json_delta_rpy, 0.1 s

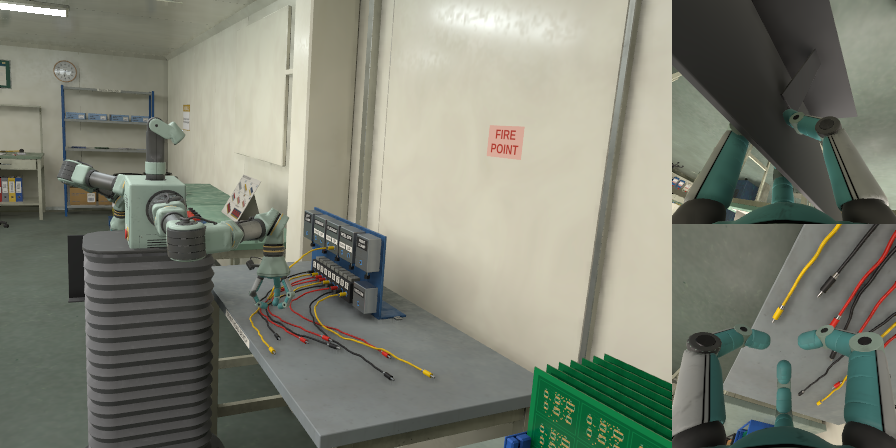R 291 -495 124, 0 -12 -99, 100 3 -1, 34, tips 0 -25 133, 22 13 133, -22 13 132. L -65 677 51, -2 25 -97, 3 -97 -25, 0, tips 0 7 146, 5 -6 146, -4 -6 145. Base. Camera -171 -1944 650, 40 90 -18, 92 -39 6

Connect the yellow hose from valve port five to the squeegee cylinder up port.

{"right": {"position": {"x": 0.2, "y": 1.0, "z": -14.4}, "rotation": {"roll": 0.0, "pitch": -0.2, "yaw": -0.3}}, "left": {"grip": 0.40}}
